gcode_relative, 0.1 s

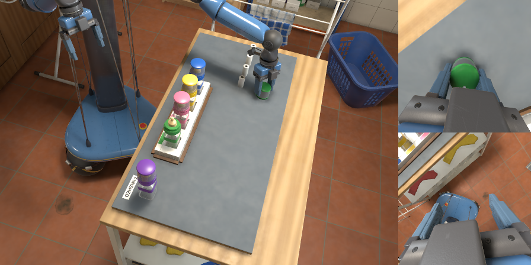R 375 -54 1110, 28 16 -95, 48 -88 0, 94. L 481 589 889, 14 3 -99, 23 -97 0, 51. Base. Camera 1384 -16 1950, -56 22 -80, 27 96 7

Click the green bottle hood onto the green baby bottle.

T2 G91 G1 X3.3 Y-5.3 Z13.9 A0.0 B0.0 C0.0 S43.2
